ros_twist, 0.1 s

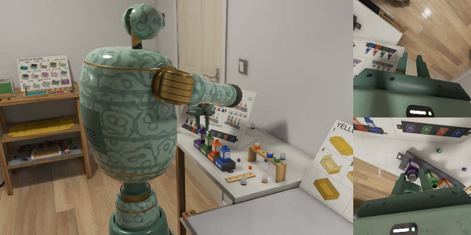R 434 82 106, 0 -2 -100, 47 -88 1, 35. L 420 379 177, 0 -1 -100, -14 99 -1, 24. Base. Camera -541 -1064 691, 55 77 -33, 81 -59 -3

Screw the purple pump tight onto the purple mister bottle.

right_twist: {linear: {x: 0.005, y: -0.007, z: -0.003}, angular: {x: -0.01, y: 0.00, z: -0.03}}
right_gripper: {position: 0.000}
left_twist: {linear: {x: 0.000, y: 0.000, z: 0.000}, angular: {x: 0.00, y: 0.00, z: 0.00}}
left_gripper: {position: 0.024}
cmd_vel: {linear: {x: 0.000, y: 0.000}, angular: {z: 0.00}}
